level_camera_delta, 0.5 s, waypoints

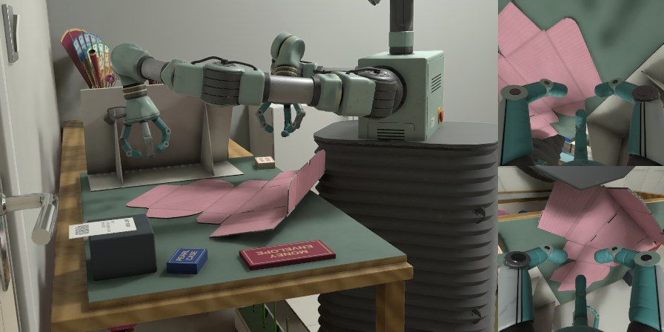R 74 299 1643, -12 91 -40, -27 -42 -87, 44, tips 0 -30 133, 26 15 132, -26 15 133. L -262 324 1546, 16 99 -4, -95 16 25, 45, tips 0 31 132, 26 -15 132, -26 -15 132. Base. Camera 439, -1 23 97, 100 4 0

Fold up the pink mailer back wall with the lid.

R498501503500500500501t500500500i500500500m500500500 L499501504500500500501t500500500i500500500m500500500 B500500500
